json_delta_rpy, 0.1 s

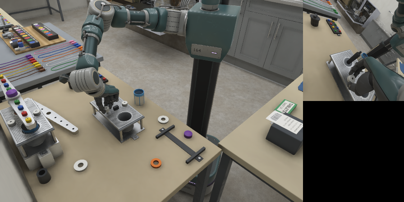R 503 -274 902, -1 0 -100, -100 -7 1, 17, tips 15 28 124, 24 60 125, 6 61 126, -10 43 56, -22 42 51. Base. Camera 1062 175 1458, -73 -33 -60, -40 91 -1

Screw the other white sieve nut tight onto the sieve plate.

{"arm": {"position": {"x": -0.1, "y": 0.9, "z": -1.6}, "grip": 0.03}}
